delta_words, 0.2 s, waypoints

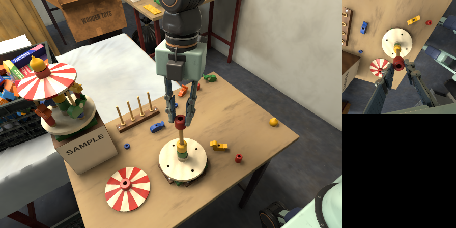R -5 406 354, -6 98 -16, 95 0 -30, 30. Base. Camera 656, -5 75 66, 100 7 0

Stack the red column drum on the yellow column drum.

R down 19 tipaway 0 close 8
